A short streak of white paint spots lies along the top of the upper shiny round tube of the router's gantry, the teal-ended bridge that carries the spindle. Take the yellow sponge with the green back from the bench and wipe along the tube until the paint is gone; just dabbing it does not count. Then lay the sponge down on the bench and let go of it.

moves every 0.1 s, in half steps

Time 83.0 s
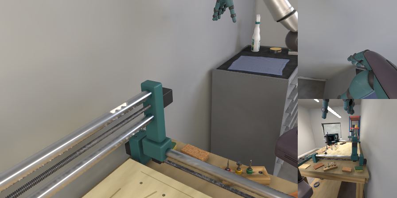C526 R585548537500600500450500586096t515488623i521606624m504606625r487607622l472604602e650568496

R503498499
R500502496504498502500
R497506489511496506500
R491512479521492511500
R487520470530488516500
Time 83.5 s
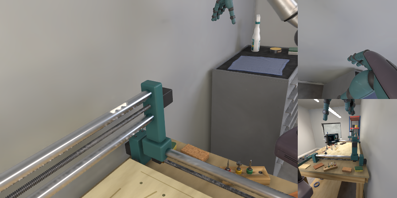C526 R584549536498600505448495585096t515488623i521606624m504606625r487607622l472604602e657566493

R479526464536484517500
R473532461539478516500
R467532460538474514500
R465534459535468512500
R464534461532464508500
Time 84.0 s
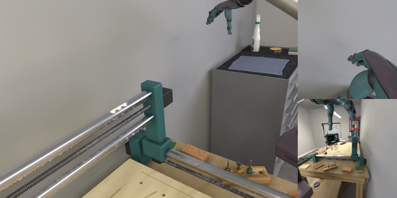C526 R578555529486595528438469572096t515488623i521606624m504606625r487607622l472604602e677563482

R464536461529462504500
R464536461525460500500
R463536460524458497500
R463538460521458495500
R464540458520458493500
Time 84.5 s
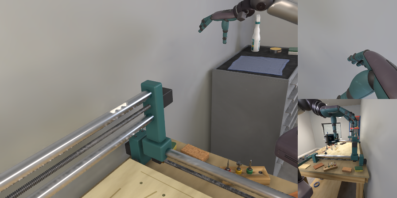C526 R569562522476588540421458545096t515488623i521606624m504606625r487607622l472604602e685563478

R463542455518458492500
R464544453518456492500
R465544452516456491500
R465546452516456491500
R466544450516456491500
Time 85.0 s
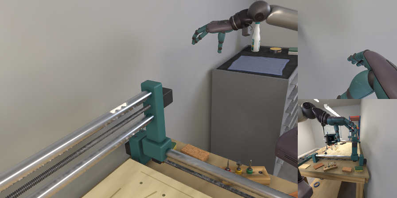C526 R560572511469585543409461511096t515488623i521606624m504606625r487607622l472604602e687563478

R466546453516456491500
R468544453516456491500
R469542456517456489500
R471540457517456489500
R473540458516456488500
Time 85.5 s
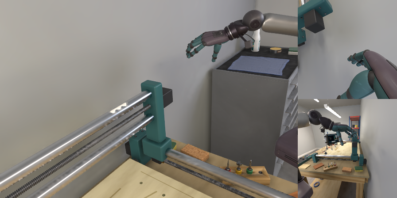C526 R553580502462582542408469478096t515488623i521606624m504606625r487607622l472604602e684563479

R474538459515456490500
R473538461515454490500
R472536463516454491500
R474534463516454491500
R473532465516456491500
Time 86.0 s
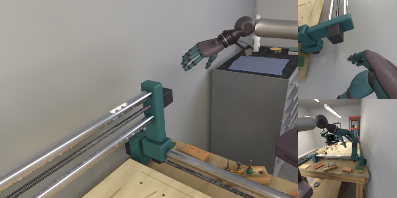C526 R547588494455581538418480447096t515488623i521606624m504606625r487607622l472604602e679563481

R477530467516456491500
R476530469516456491500
R478530470516456491500
R477530472516456491500
R477528472515454492500
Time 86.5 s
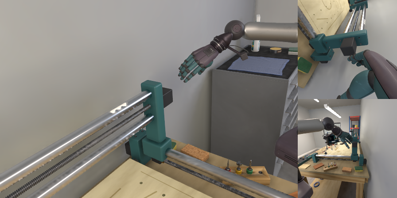C526 R542594488450580534435491425096t515488623i521606624m504606625r487607622l472604602e670563484

R480524473513458493500
R485520478512466495500
R490512485509476496500
hold
hold
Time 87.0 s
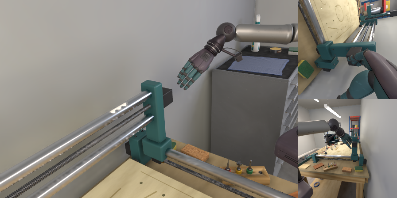C526 R538598483446580528454500411096t515488623i521606624m504606625r487607622l472604602e663564486

hold
hold
hold
hold
R504498500
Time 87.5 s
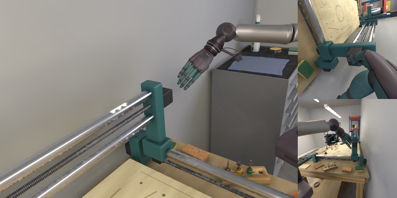C526 R538598483447580528454500411096t515488623i521606624m504606625r487607622l472604602e663564486

R506498501
hold
hold
hold
R502502501
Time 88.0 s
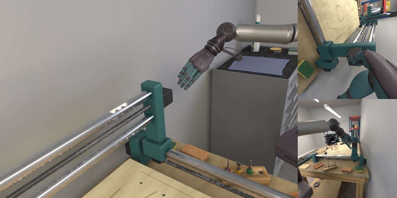C526 R538598484447580528454500411096t515488623i521606624m504606625r487607622l472604602e663564486

R498522504
R493546505
R480582507
R470610509501500503500
R460630508503500504500
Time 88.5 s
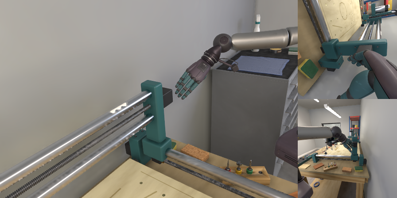C526 R534611485446579528454500411096t515488623i521606624m504606625r487607622l472604602e661564487

R452636504503500506500
R448636499503500506500e434518517
R444634495504502509500
R439632490504502509500
R438630485504502509500
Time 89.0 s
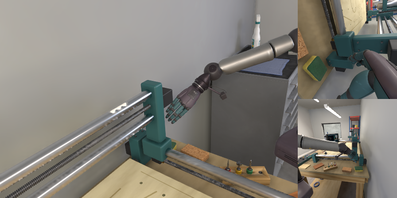C526 R524636485443576530453500412096t515488623i521606624m504606625r487607622l472604602e648568491

R438628485504500509500
R439626483504500509500
R449614484
R459596487503500506500
R473570490
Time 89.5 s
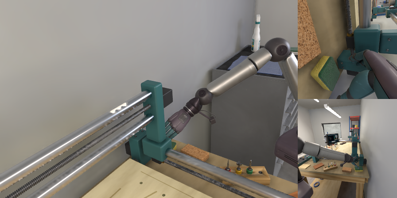C526 R511662482439573533453500412096t515488623i521606624m504606625r487607622l472604602e631578500

R485548494
R493526496
R499512497
hold
hold
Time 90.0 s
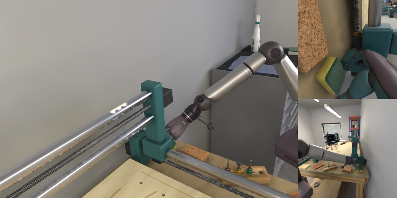C526 R509667481439572533453500412096t515488623i521606624m504606625r487607622l472604602e626582503

hold
R497518501t500505501i500495501m500494500r500494500l500496502
R495538502t500512501i500488501m500488500r500488500l500491505
R492548502i500486501m500488500r500488500l500492504
R495542502t500513500i500488500m500488500r500488500l500494503
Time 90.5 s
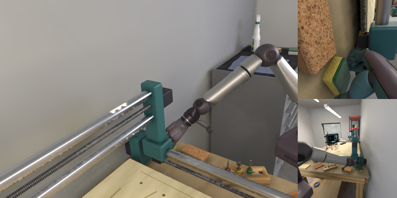C526 R508673481439572533453500412079t515499624i521592626m504595625r488595622l472596606e624585506

R498524499t500512500i500489500m500488500r500488500l501492503
Rt500513500i500489500m500488500r500488500l501492503
Rt500513500i500489500m500488500r500488500l500490502
R503500499t500501500i500500499m500499500r500495500l500491500
Rt500506500i500498500m500499500r500496500l500492500
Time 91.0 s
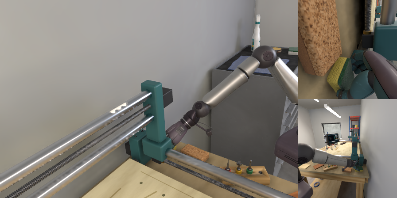C526 R508675482439572533453500412058t515510624i521583625m504582625r488579622l473582609e622587508

Rt501507500i500497500r500498500
Rl500498500
hold
Rt500506500i500496500m500497500r500499500l500498500
Rt500506499r500498500
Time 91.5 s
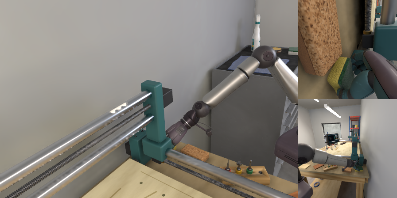C526 R508676482439572533453500412053t515514625i521581626m504582626r488577622l473578609e622587508

hold
Rt501507499i500496499m500497499r500498500l500499500
Ri500495499l500499500
Rl500498500
Ri500496500m500497500r500499500
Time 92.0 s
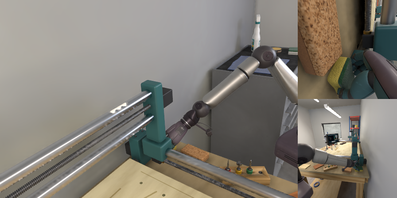C526 R508676482439572533453500412050t515515624i521579625m504580625r488575622l473577610e622588508

R503496499
R504486502t501506500r500499500
R508470506i500496500r500499500
R523450524t500507500l500499500
R538432543i500495500m500497500r500499500e556456494
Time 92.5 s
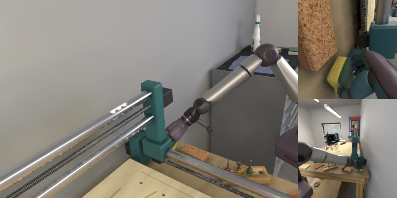C526 R509672482439572533453500412048t515516624i521579625m504579625r488574622l473576610e624585507

R548422558r500499500e568450496
R548424558t500507499l500499500e567454493
R536446539i500495499m500497499r500498500l500498500
R520470522
hold
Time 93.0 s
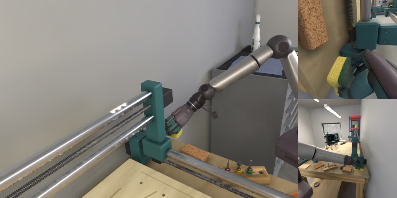C526 R516660492439572533453500412045t515517624i521577625m504577625r488571622l473573610e636577507

hold
hold
hold
R503496499
R503490499e498492499
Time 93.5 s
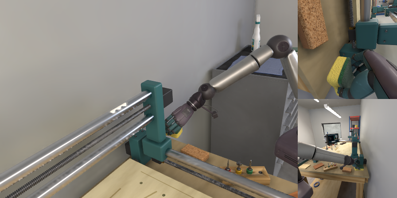C526 R516659492439572533453500412045t515517624i521577625m504577625r488571622l473573610e636577507

R503480499e497482501
R503468499e497470501
R503458499e497460501
R503450499e498452499
R503438499e500444496
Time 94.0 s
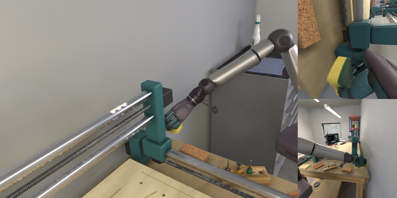C526 R516653492439572533453500412045t515517624i521577625m504577625r488571622l473573610e636571507

R503432499e503440495
R503432499e503440495
R503436499e500442496
R503440499e499444497
R503442499e498444499
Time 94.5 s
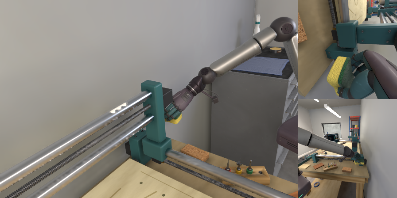C526 R516641492439572533453500412045t515517624i521577625m504577625r488571622l473573610e636559506

R503440499e498444499
R503444499e497444501
R503442499e497444501
R503440499e498444499
R504440500e500444500
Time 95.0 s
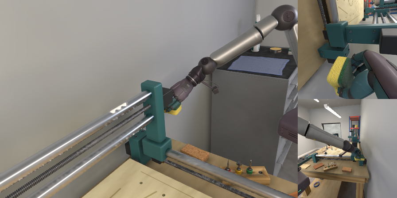C526 R516628492439572533453500412045t515517624i521577625m504577625r488571622l473573610e636548506

R504442500e500446500
R504446500e497448501
R503444499e498446499
R503444499e496446500
R503442499e498444499
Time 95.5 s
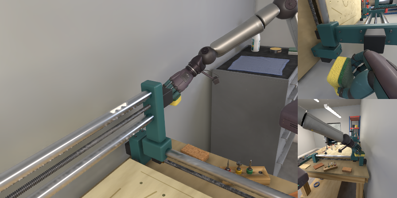C526 R516618492439572533453500412045t515517624i521577625m504577625r488571622l473573610e637536506

R503442499e498444499
R503442499e498444499
R503442499e497444501
R503442499e497444501
R503442499e497444501
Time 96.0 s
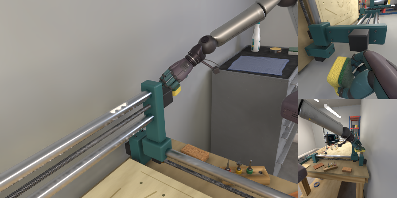C526 R516605492439572533453500412045t515517624i521577625m504577625r488571622l473573610e636525506

R503440499e498444499
R503440499e498444499
R503440499e499444497
R504444500e498446499
R505450498e496448503
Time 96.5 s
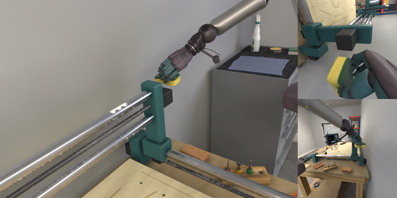C526 R516594492439572533453500412045t515517624i521577625m504577625r488571622l473573610e636513506

R505460498e494454508
R503472499e494468508
R503484499e495482504
Re497494501
hold
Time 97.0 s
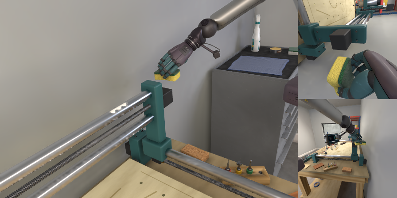C526 R516590492439572533453500412045t515517624i521577625m504577625r488571622l473573610e636507507

hold
R503474495
R499450486503498504500
R493422467505496507500
R485408447508496511500
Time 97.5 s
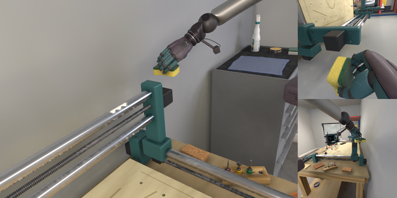C526 R515582489437570533454501411045t515517624i521577625m504577625r488571622l473573610e638505504

R480404428510494515500
R474410413512494516500
R469422402512492516500
R466434393512492516500
R463446387510492515500
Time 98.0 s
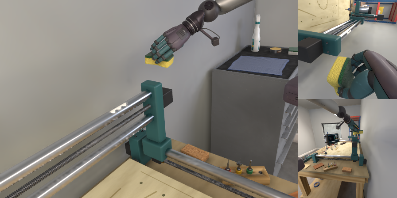C526 R509567474430562535458503410045t515517624i521577625m504577625r488571622l473573610e638502491

R460460383511494513500
R458474380511494513500
R456486379511494513500
R456496379511494513500
R455504381510494510500
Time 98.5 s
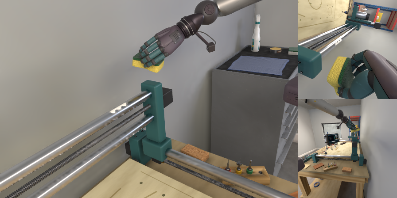C526 R499562448423552537461507408045t515517624i521577625m504577625r488571622l472573610e632506475

R453512380510494510500e455550398
R451520380510494510500e453560398
R449528384510494510500e452570399
R448534390509496509500
R452538404508496506500
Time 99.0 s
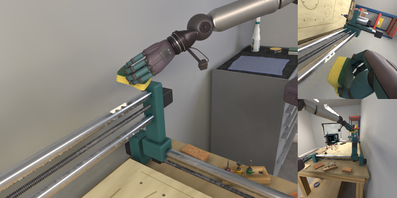C526 R487567424419545537464511407045t515517624i521577625m504577625r488571622l472573610e623517455

R458538418506498506500
R466532441
R476524460
hold
R496506491
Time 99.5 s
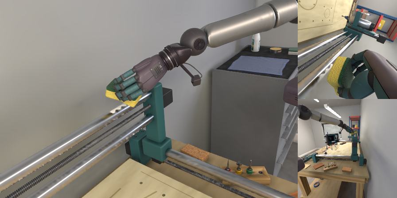C526 R481572414418542538464513407045t515517624i521577625m504577625r488571622l473573610e616529445

hold
hold
hold
hold
R501514507503498504500
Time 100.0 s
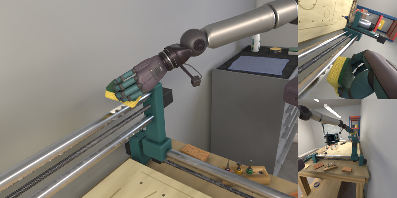C526 R481572413418542538464513407045t515517624i521577625m504577625r488571622l473573610e616530445

R496530512505498507500
R491548516507498508500
R488554514509500509500
R487548507509500509500
R487538500508500511500
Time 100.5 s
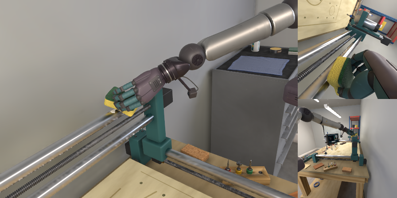C526 R479580416415536539464515408045t515517624i521577625m504577625r488571622l472573610e614533445

R486526492
R483514489
R481512485i500496500m500498500
R480510482
R489510492
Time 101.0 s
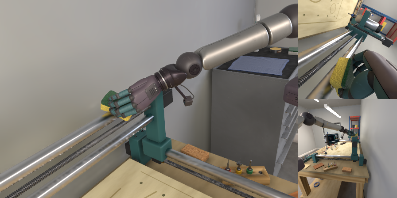C526 R475584413414532539464516408045t513517624i521576625m504577625r488571622l473573610e611539442

R502508505
R513506518
R518504526
R521504529
R519504528
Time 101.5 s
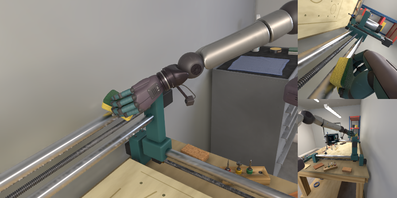C526 R477584415414532539464516408045t513517624i521577625m504577625r488572622l473573610e612537443

R508504515502500501500
R495504497504500502500
R484506483504500505500
R479508475506502506500
R478508473509502509500
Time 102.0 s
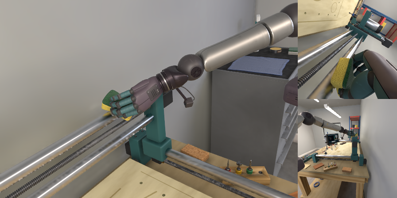C526 R475584413413529540463517409045t513517624i521575625m504577625r488571622l473573610e612538441

R483510473511500513500
R496512486513500514500
R512512507514500516500t502508500
R525510525514500516500
R533510536514500516500
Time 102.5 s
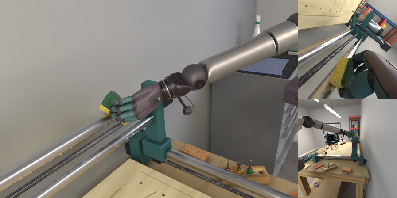C526 R476586412411516542462521410044t513518624i521576625m504577625r488572622l473573610e614544433

R536510542512500516500i500496500m500497500r500499500l500499500
R534508546513502514500r500498500e526480485
R532510542511502513500e520486488
R528508537510502510500t503507499i500494499m500496499l500499500e516490488
R521508532509502509500e512500486
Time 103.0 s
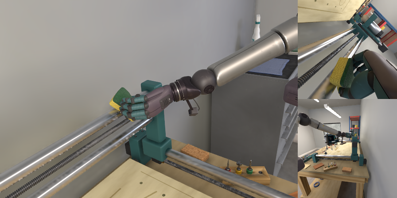C526 R482586418410504542460524412043t513519624i521576625m504577625r487571622l472572610e620539430

R515506526509502509500
R510506519509502509500
R507506513509500509500
R496508500508500511500e497532480
R485510485510500512500e488546480
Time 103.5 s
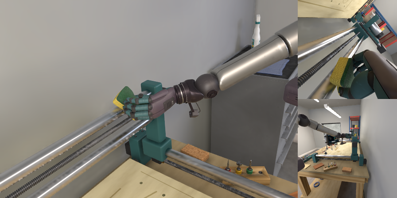C526 R484587420409496542458526413042t514519624i521576625m504577625r487571622l472572610e622540427

R473508470510502512500e481560481
R464508458510502510500t502507499e477570483
R458506452507502508500e475578484
R456506451505500507500e477588483
R458504455503500504500e476592485
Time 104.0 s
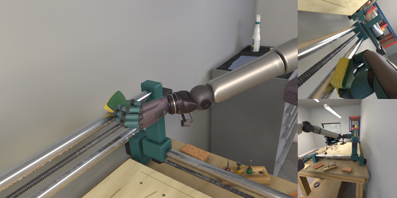C526 R477587412411487543455528415043t513517624i521573625m504576625r487570622l472572610e618553423

R460504460e479598489
R465502468e479596493
R472504471e479586500
R480506478499498497500e479554509
R485506485e478520520
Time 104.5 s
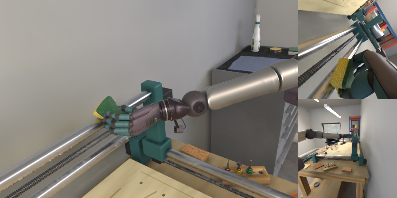C526 R470588403411486543455528415043t513517624i521573625m504576625r487570622l472572610e615569421

R490504493497498496500e480502521
Re485500515
R498500504498500499500
hold
hold
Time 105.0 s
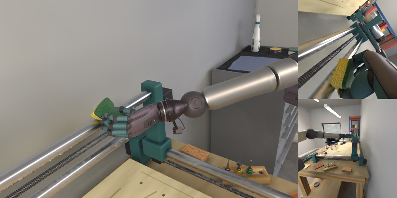C526 R469588402410487542456528415043t513517624i521573625m504576625r487570622l472572610e613569423

hold
hold
hold
hold
R500502509499498497500
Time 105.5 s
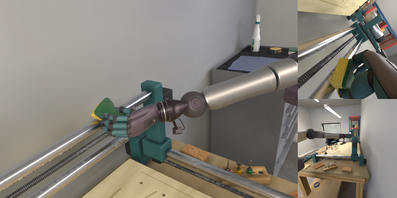C526 R469588402410487543456528415043t513517624i521573625m504576625r487570622l472572610e613569423

R502502513502496492500e507524490
R504500518504492484500e514542483
R507494520501490478500e511538483
R507488522493490471500e503502499
R506486523481494467500e492468514
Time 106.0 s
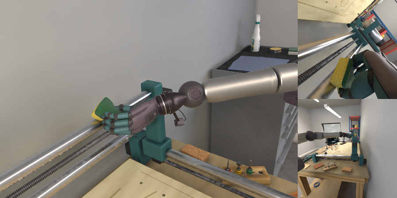C526 R470587403407499537464533412042t513518624i521574625m504576625r487570622l472572610e615574421

R505482528472500467500
R506486531467506469500
R505486532467510469500
R506486535467512469500
R509486539467512469500
